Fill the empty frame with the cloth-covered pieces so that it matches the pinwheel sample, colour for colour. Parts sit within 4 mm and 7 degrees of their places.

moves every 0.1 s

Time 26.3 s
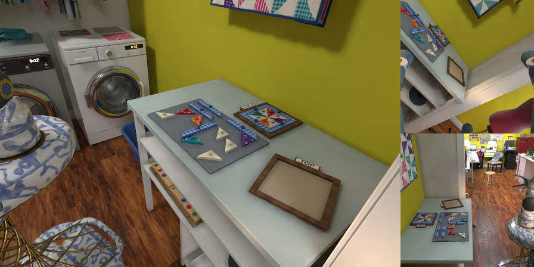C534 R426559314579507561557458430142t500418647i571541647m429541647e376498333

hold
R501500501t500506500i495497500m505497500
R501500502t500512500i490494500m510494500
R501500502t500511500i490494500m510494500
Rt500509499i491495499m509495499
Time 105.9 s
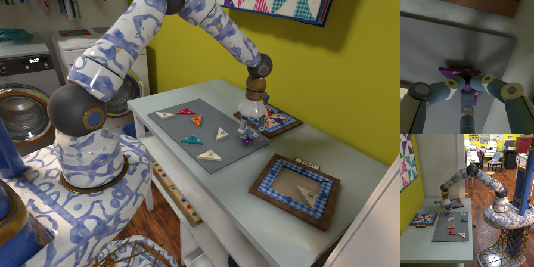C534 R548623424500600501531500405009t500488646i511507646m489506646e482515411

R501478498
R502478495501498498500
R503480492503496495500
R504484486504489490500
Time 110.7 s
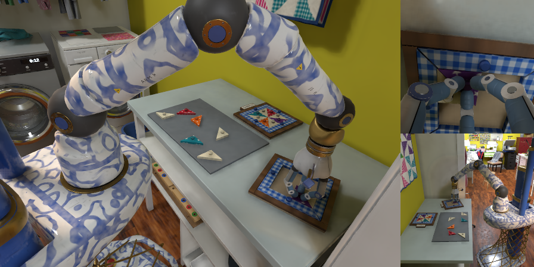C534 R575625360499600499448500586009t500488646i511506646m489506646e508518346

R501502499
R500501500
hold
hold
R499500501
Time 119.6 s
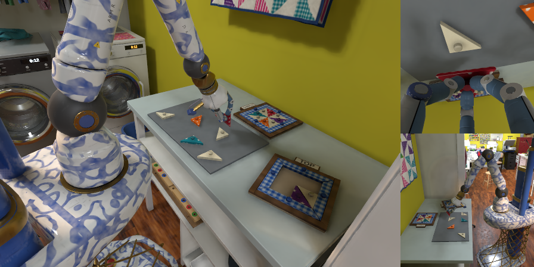C534 R529609432543583536502460592009t500487646i511506646m489506646e467490381

R533500465509528506500
R533500465509527505500
R532500465509528505500
R532500465509528505500
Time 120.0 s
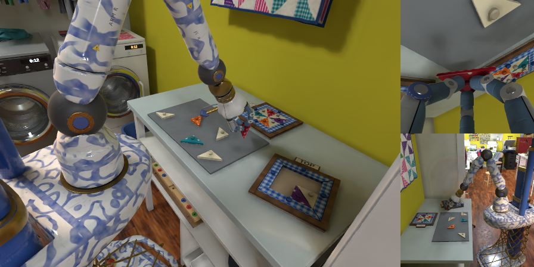C534 R543610417549583528540450577009t500487646i511506646m489506646e472491376

R532500465510527504500
R532500464510527504500
R532500464511527504500
R532500465511527503500
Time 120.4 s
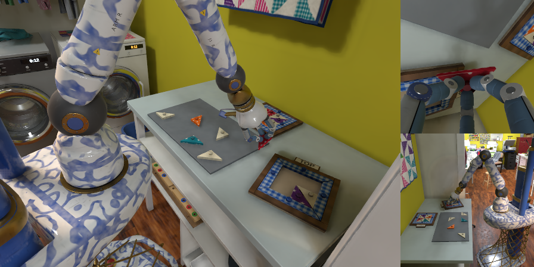C534 R557610402553582521569444546009t500487646i511506646m489506646e479493371

R532500465511527502500
R532500465511528503500
R532500465511528505500
R533501465510528511500
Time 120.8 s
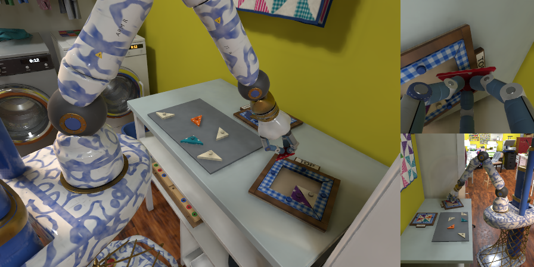C534 R571610387554584512584446505009t500487646i511506646m489506646e485496368

R533503466508527517500
R532504470506527522500
R528507473504526526500
R524511477501522527500
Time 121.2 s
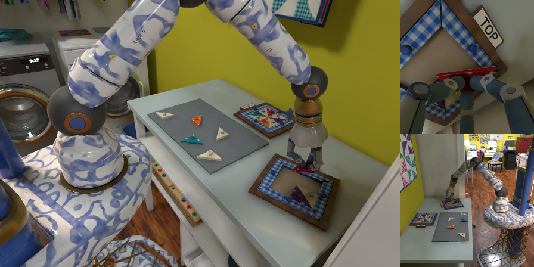C534 R583613375525597504592478467009t500487646i511506646m489506646e497507377

R519514481500517525500
R513515487499511519500
R509513491499507512500
R504509496500503506500
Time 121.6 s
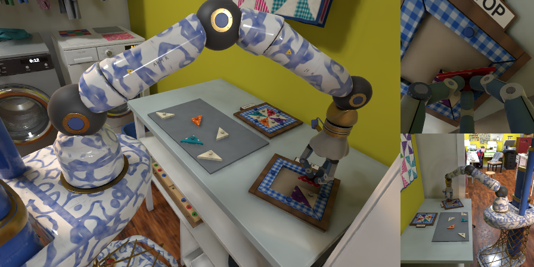C534 R588619369500600500588500453009t500487646i511506646m489506646e512526377

R501505499
hold
hold
hold
R500502499
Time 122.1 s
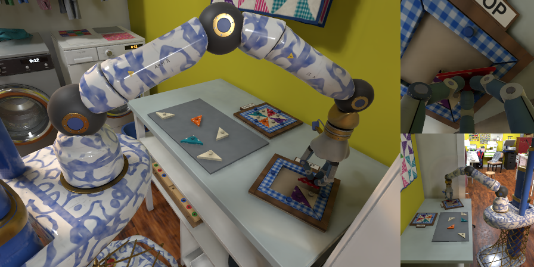C534 R588620369500600501588500453009t500487646i511506646m489506646e513528376

R500505499500501499500
R500507499
R500506499
R500507499
